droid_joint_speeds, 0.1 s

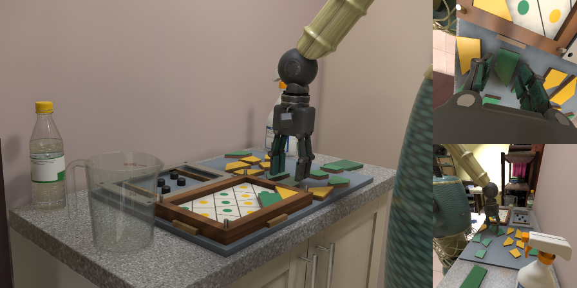R joints 163 -3 25 128 -7 -35 103, 522 -24 58, 0 1 -100, 95 30 0, 53. Torso joints 477. Camera -199 655 339, 81 -54 -23, -54 -84 3

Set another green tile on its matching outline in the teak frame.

[-0.09, -0.06, -0.02, 0.03, 0.01, 0.14, 0.00, 0.53, 0.000]
